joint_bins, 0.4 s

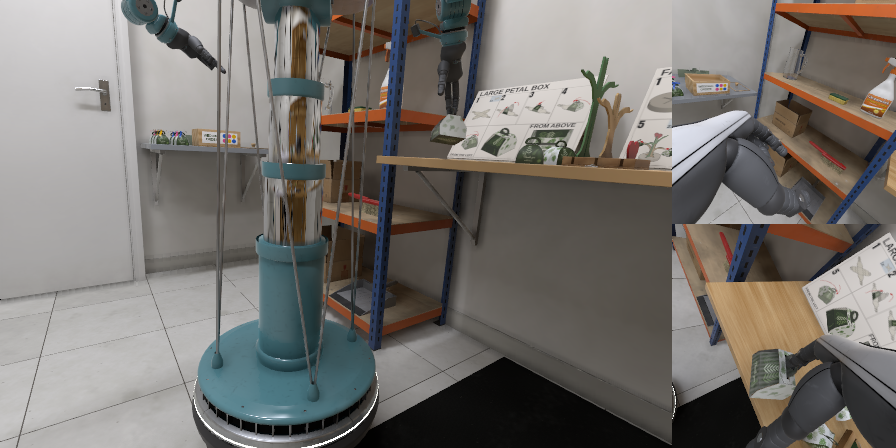R joints -43 15 13 119 8 -62 29, 147 -374 928, -29 10 -95, 82 -49 -30, 96, tips 15 -12 123, 17 105 124, 5 108 124. L joints -27 65 -32 104 34 18 71, 259 262 1011, 11 -81 -57, -99 -14 0, 34, tips 15 -13 124, 15 -80 126, 7 -44 74. Torso joints 558. Base. Camera -796 -111 785, 98 1 -21, 2 -100 5

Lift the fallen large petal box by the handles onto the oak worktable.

164 135 133 99 128 121 132 255 128 128 128 128 128 128 127 125 130 128 128 128 128 128 128 128 90 128 128 128 128 128 128 128 128 128 128 128 128 128
